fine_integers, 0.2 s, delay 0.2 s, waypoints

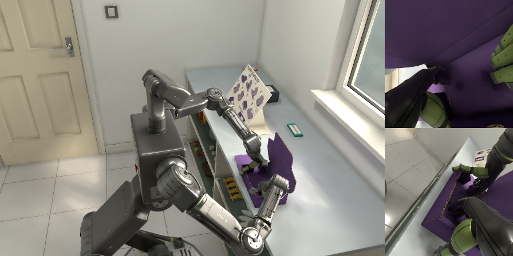R 479 -85 778, 12 -3 -99, 8 100 -2, 88, tips 15 -5 125, 21 98 125, 4 97 125, -12 99 122, -28 98 106. L 487 87 790, -31 12 -94, -93 -23 28, 96, tips 14 21 117, 26 -127 111, 2 -112 122, -12 -113 118, -28 -109 99. Base. Camera -123 -1035 1905, 22 80 -56, 97 -25 1
47884,-8484,77777,1172,30136,-314,8751,1467,-487,12458,2069,9789,12545,356,9738,12526,-1248,9879,12197,-2763,9821,10556,48712,8727,79049,23384,-18771,-4966,9600,1358,2131,11736,2593,-12749,11076,225,-11204,12188,-1219,-11310,11850,-2774,-10877,9924,0,0,0

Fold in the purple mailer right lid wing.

47832,-8574,77234,1233,30127,-669,8736,1474,-421,12461,2101,9786,12546,362,9705,12524,-1244,9840,12194,-2760,9790,10588,48708,8628,80468,23424,-18709,-5169,9600,1418,2332,11616,2187,-12021,11458,430,-11606,11995,-1219,-11510,11650,-2774,-11277,9624,-5,-15,-5
